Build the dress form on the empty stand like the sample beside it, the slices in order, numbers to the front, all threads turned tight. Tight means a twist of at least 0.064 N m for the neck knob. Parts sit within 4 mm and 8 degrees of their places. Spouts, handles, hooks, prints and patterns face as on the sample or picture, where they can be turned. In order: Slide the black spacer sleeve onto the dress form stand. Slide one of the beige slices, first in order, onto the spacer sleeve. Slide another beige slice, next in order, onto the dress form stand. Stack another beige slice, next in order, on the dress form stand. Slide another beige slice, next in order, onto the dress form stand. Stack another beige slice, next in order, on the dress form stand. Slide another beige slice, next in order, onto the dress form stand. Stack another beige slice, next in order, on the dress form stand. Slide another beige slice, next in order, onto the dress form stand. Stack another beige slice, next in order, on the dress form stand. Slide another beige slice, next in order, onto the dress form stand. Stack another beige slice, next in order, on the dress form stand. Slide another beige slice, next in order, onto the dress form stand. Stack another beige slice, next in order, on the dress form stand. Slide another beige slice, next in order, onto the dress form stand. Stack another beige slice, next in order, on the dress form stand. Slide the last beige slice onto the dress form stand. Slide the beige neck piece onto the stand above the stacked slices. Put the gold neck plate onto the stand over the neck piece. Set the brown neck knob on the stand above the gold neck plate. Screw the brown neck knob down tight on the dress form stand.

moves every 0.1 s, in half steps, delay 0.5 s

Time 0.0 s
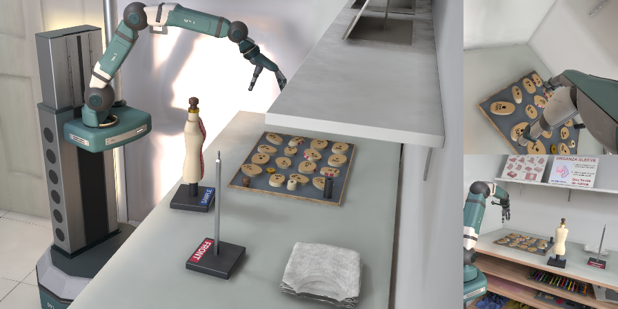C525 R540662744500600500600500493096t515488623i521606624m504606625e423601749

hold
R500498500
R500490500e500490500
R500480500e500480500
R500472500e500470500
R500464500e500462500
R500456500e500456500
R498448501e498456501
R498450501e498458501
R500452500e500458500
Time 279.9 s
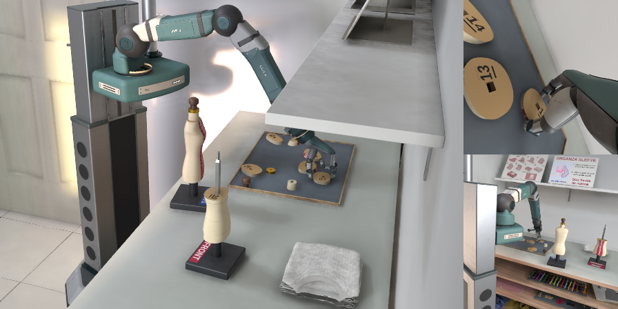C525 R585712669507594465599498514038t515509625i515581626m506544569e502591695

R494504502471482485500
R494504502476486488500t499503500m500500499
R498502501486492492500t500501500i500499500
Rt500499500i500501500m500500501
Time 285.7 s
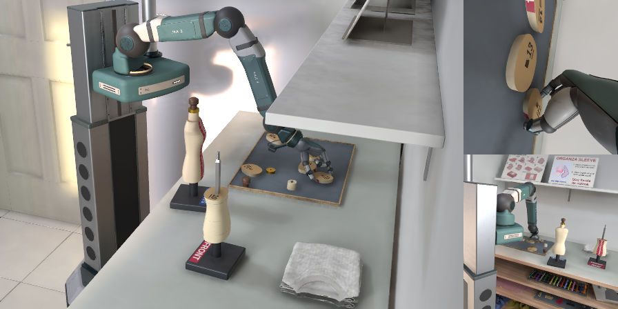C525 R584711669532573439589499545037t516510625i515581626m506544568e503593696

hold
hold
hold
hold
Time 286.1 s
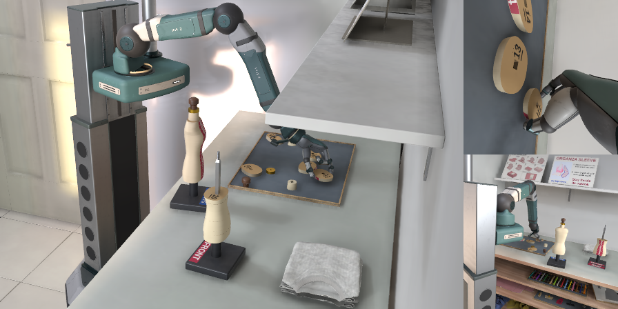C525 R584708669527577443591499541037t516510625i515581626m506544568e502589696

R499484498
R498466494t499504500
R491446486500502500500
R483432477500504500500
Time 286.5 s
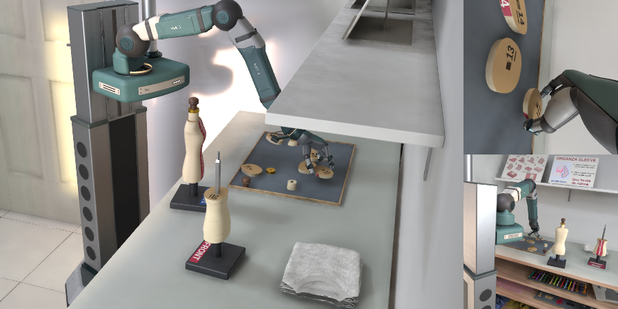C525 R584706669527577443591499541037t516510625i515581626m506544568e502587696

R471426457500508500500
R462426439500512500500
R454434428501514502500
R449440421501516502500
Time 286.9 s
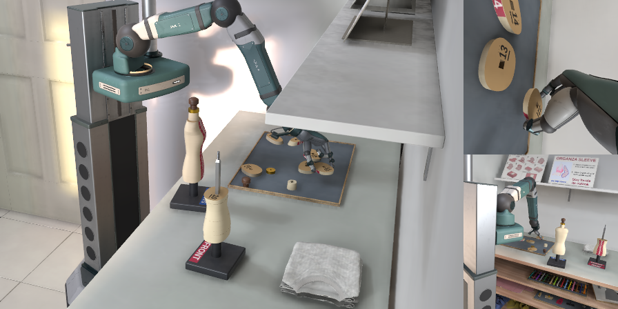C525 R584701669527577443591499541037t515510625i515581626m506544568e501585696

R448446417500518500500
R446450413500518500500
R445452414500518500500
R445452414500518500500
